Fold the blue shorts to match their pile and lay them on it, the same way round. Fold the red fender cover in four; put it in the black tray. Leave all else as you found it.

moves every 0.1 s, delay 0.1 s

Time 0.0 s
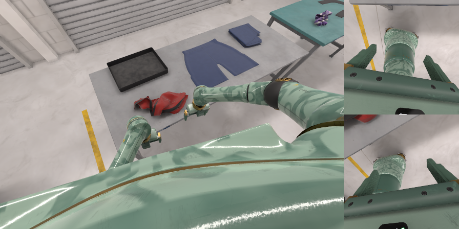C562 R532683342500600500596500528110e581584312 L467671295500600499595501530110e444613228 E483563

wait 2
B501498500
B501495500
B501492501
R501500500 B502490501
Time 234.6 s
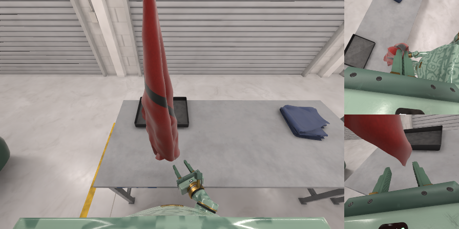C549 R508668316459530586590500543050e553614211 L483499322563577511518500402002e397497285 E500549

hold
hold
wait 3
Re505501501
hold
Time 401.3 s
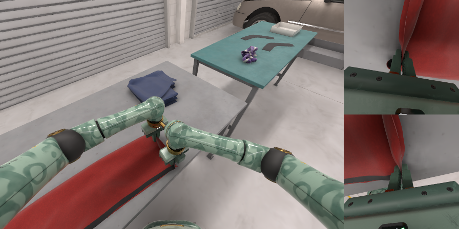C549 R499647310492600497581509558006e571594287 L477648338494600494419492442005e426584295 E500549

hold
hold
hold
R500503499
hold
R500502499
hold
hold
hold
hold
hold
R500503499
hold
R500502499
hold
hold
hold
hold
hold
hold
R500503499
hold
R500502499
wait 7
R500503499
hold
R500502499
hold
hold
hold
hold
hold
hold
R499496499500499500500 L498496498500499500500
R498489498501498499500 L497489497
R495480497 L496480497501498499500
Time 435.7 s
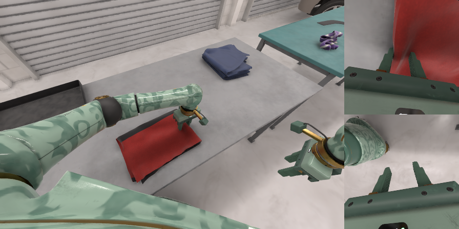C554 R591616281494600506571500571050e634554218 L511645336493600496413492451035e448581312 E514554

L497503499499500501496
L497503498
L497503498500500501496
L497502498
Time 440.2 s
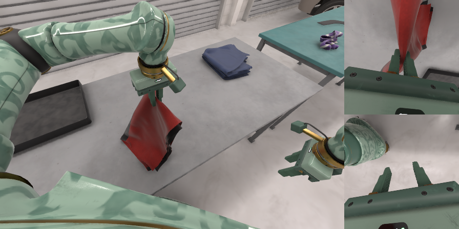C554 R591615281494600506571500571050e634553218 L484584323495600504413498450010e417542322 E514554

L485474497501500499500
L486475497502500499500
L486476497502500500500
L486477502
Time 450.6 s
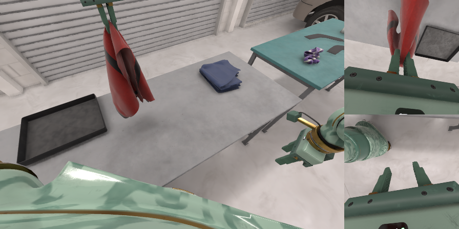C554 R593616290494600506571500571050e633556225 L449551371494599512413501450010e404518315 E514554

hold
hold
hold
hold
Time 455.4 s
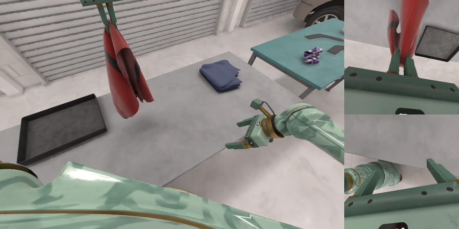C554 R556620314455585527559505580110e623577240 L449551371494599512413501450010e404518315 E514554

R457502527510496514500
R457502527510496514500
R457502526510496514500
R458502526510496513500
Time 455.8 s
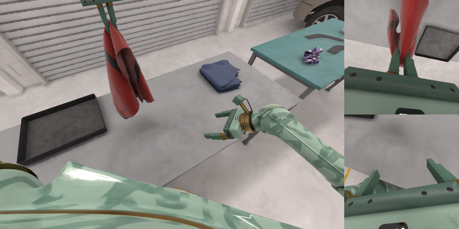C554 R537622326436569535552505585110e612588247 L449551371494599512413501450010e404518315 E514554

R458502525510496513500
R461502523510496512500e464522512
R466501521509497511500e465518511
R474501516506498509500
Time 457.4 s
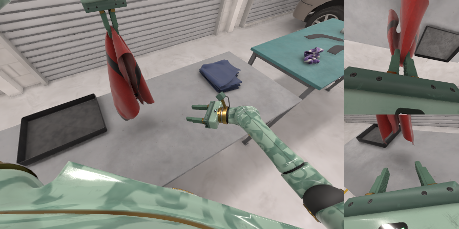C554 R520623341417542538541500591060e594598254 L449555370493599512413500450010e403521316 E514554

R528499498499498497500 L502514498
R526499499499499497500 L502515498
R524499500498499497500 L502515498
R521499501498498497500 L503515497
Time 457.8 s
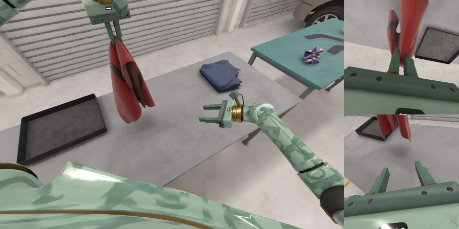C554 R533623340419547535539500592060e601594253 L450562370493599512413500450010e402524316 E514554

R519499503499498497500 L505515496
R517499504499499497500 L507516495499500499500
R516498503499499497500 L511516493498500499500
R516498503499499497500 L515517490
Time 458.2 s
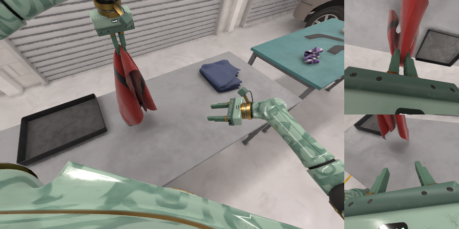C554 R542622342420551532537500593060e604591254 L452569369493599512413500450010e402528316 E514554

R515499503499499497500 L517517487499500499500
R514499503499499497500 L519518486499500499500
R513498503499499497500 L521518485499501499500
R513499503499499497500 L522518484498500499500
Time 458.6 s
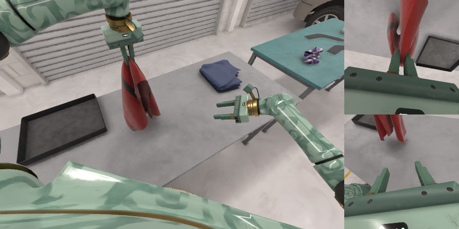C554 R548622343422555530536500593060e605588256 L459577364494599509413500450010e404531318 E514554

R512498503499499497500 L522517484
R511499502499499497500 L522518485499500499500
R510499502499499497500 L522518485499501499500
R509499502499499497500 L520518485498500499500
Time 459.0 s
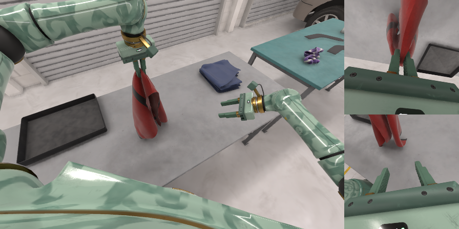C554 R554621345424559527534500594060e607585258 L469586357495600507413500450010e408535320 E514554

R508500501499499497500 L519518486
R508499502499499498500 L518518487498500499500
R507499502499499498500 L517518488
R507499502500499498500 L517519488498500499500
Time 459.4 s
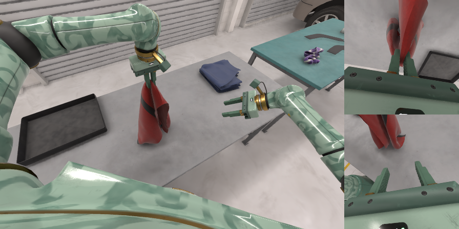C554 R558621346426562525533500595060e607583260 L478594352496600505413499450010e413539322 E514554

R507499502500499497500 L517519488498500500500
R507500502499499497500 L517518487498500500500
R506500502499499498500 L517518488498500499500
R505499503499499498500 L516519488498500499500
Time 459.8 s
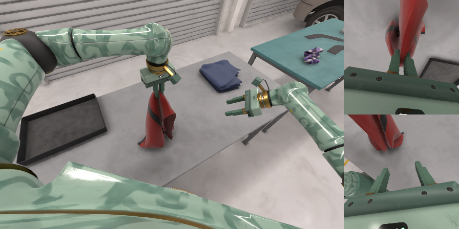C554 R561621347428565524531500595060e607582262 L485603347496600502413498450010e419544324 E514554

R505499503 L516519488498500500500
R505500502500499498500 L517519488498500500500
R505500502500499497500 L517518488498500499500
R504499503499499497500 L517519487498500499500
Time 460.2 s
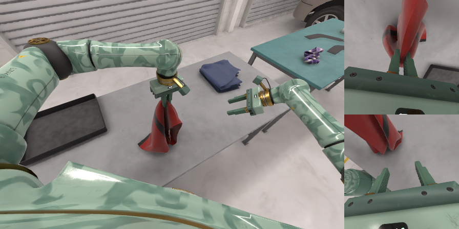C554 R563621348429567522530500595060e607580264 L493611342497600498413496450010e425549325 E514554

R503499503 L516519488498500499500
R502500503499499498500 L516520489498500500500
R502500502 L515518489498500500500
R502500502500500498500 L513515490
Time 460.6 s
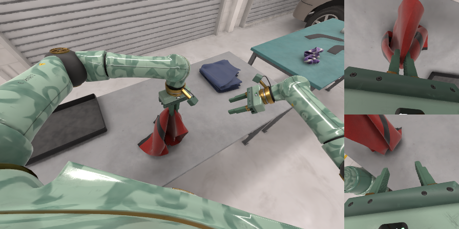C554 R565621349431570520528500596060e606579266 L500620337497600495413495450010e432555325 E514554

R501500501500500498500 L510512492499500499500
L507508495
R499499500 L504504497
hold
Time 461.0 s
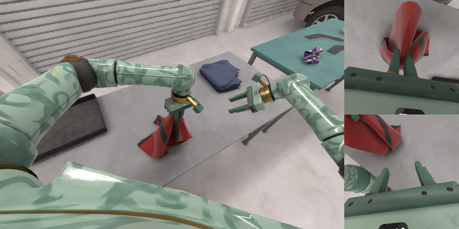C554 R565621350433572520528500596060e605578267 L505626334498600493413494450010e436559324 E514554

hold
hold
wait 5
R505499499499501498500 L504504500500500499500
R511498498499502497500 L509510500
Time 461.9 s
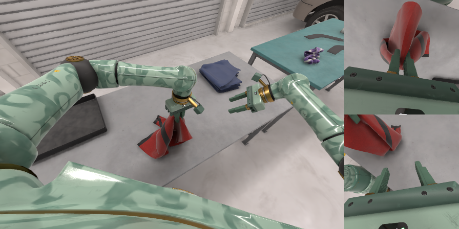C554 R565621350433571520528500596060e605578267 L505626333498600493413495450010e437559324 E514554

R517496497499503497500 L514517499501500498500
R521496497499505497500 L517521499502500497500
R521496497499505496500 L518522500502500496500
R520496496498505496500 L518522500502500496500
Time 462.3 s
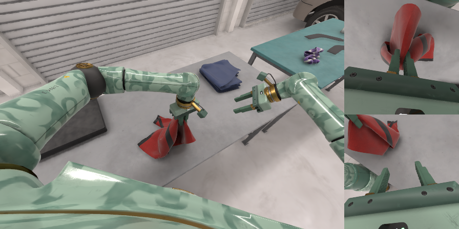C554 R572620349437575522533500594060e609576265 L510633333500600494413497450010e441564323 E514554

R520495496498505496500 L517523500502500496500
R520496496498506495500 L516523500502500496500
R519496496498506495500 L516523501503500496500
R519496495498505495500 L515524501503500496500
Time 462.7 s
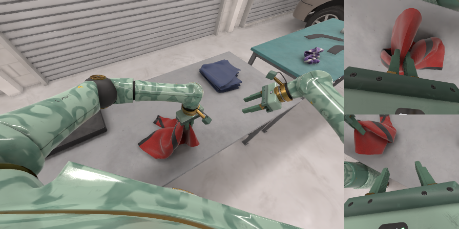C554 R581618348444579525541500591060e613574262 L518643334505600496413503450010e447571320 E514554

R519496494498505495500 L514524502502500496500
R518497495497505496500 L514524502502500496500
R516497495497505496500 L513523502503500496500
R514496496498504496500 L511520501502500497500
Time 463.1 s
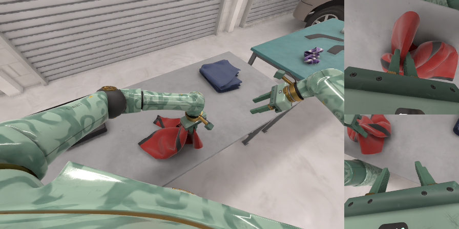C554 R589617346452584526548500588060e617571260 L524654335511599499414509450010e453577315 E514554

R511497496499503497500 L508515501502500497500
R507498497499502498500 L505511501
R503499498 L503505501
L501501500
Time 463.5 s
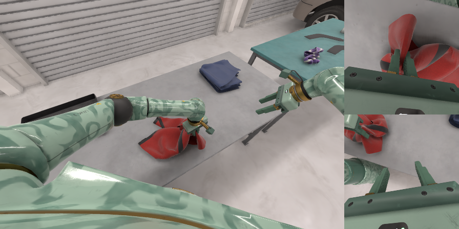C554 R594616344457587526552500585060e619569258 L528662335514599502414513451010e457581312 E514554

hold
hold
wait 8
L500500500500500499530
L500500499500500499535
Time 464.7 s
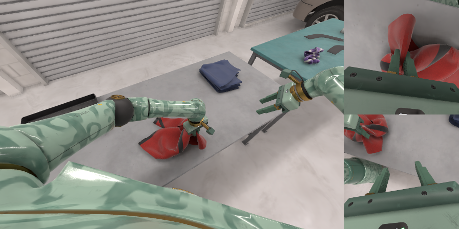C554 R594616344457587526552500585060e619569258 L528662335514599502414513451010e457581312 E514554

L499499499
L499497500
L498490500
L497482498
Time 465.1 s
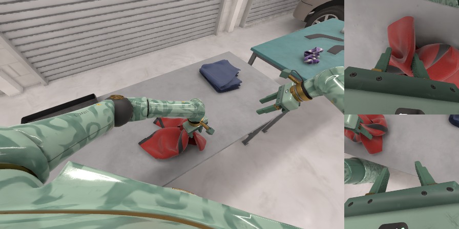C554 R594616344457587526552500585060e619569258 L528662335515599502414514451045e457581312 E514554

L495473498
L492467499
L488463498500500502500
L485460498501500503500
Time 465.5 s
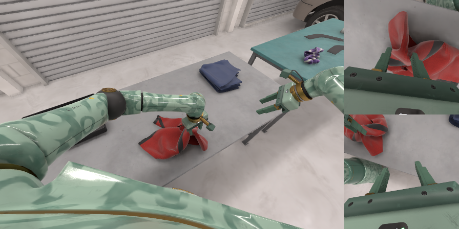C554 R594616344457587526552500585060e619569258 L526651335515599502414515451045e451577316 E514554

L481460497501500503500e482473515
L479463497500500504500e482474513
L480471497500500504500
L484481498500500504500
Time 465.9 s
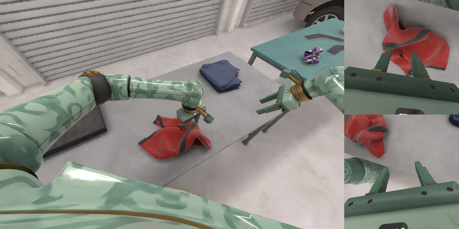C554 R594616344457587526552500585060e619569258 L519634334511599504414512451045e442566322 E514554

L491490499
hold
hold
hold
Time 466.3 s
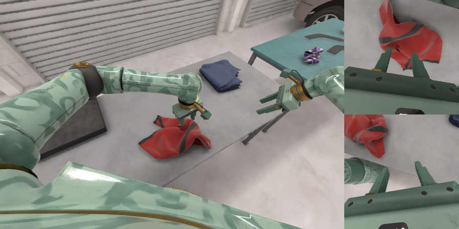C554 R594616344457587526552500585060e619569258 L515628333508600504413509451045e439563323 E514554

hold
B500500501
B501498508
B504494519
B506490530
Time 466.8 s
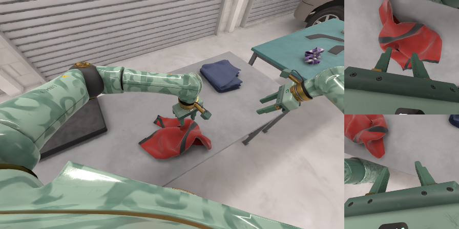C554 R594615344458587526552500585060e619569258 L515628333508600504413509451045e440563323 E514554

B508487541
B510485551
B512483560
B513480566
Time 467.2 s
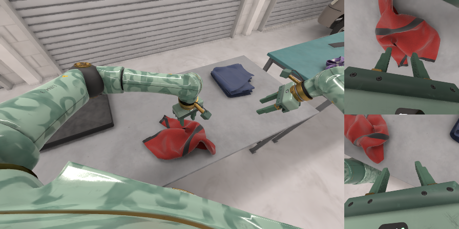C554 R594616344457587526552500585060e619569258 L515628333508600504413509451045e439563323 E514554

B514479572
B515478575
B515477577
B515477577
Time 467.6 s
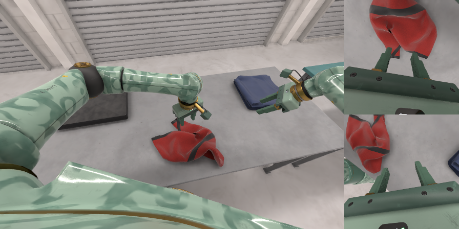C554 R594616344457587526552500585060e618569258 L515628333508600504413509451045e439563323 E514554

B515478574
B514479570
B513481565
B511483558
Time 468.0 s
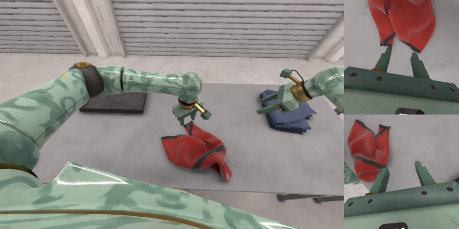C554 R594616344457587526552500585060e619569258 L515628333508600504413509451045e439563323 E514554

B509486549
B507488540
B505491528
B503495517
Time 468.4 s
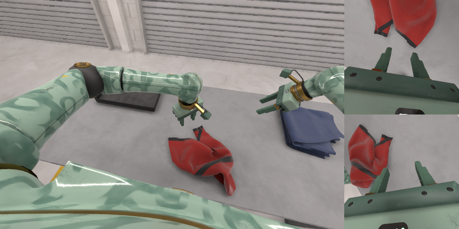C554 R594616344457587526552500585060e619569258 L515628333508600504413509451045e440563323 E514554

hold
hold
hold
hold
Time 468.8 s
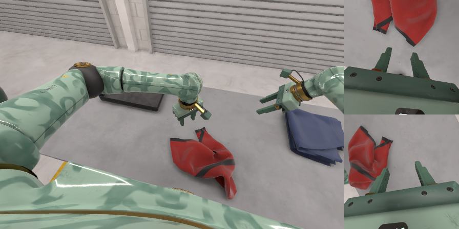C554 R594616344458587526552500585060e619569258 L515628333508600504413509451045e440563323 E514554

hold
hold
hold
E497500
E480500
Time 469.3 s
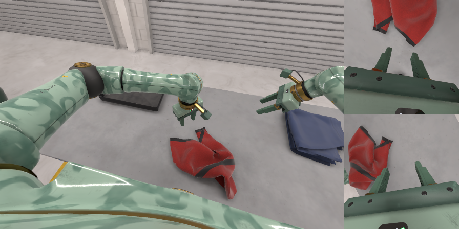C554 R594616344458587526552500585060e619569258 L515628333508600504413509451045e440563323 E514554

E457500
E443500
E449500
hold
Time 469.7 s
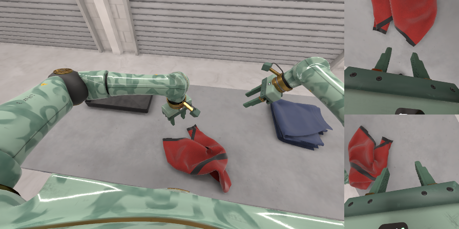C554 R578616356454587520540500592060e614569274 L501628335507600505421509439045e428563314 E506554

hold
hold
hold
hold
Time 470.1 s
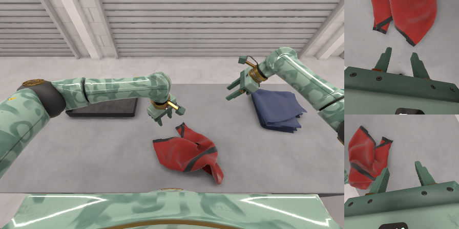C554 R564616364452587515530500595060e609569287 L489628334506600506428509431045e419563306 E500554

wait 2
R494500499501497498480 L495497499500497500500
R487501497501493496500 L490494498499493500500
R481502496502489494500 L485491496499490500500
R477503496503487492500 L482489496499488501500
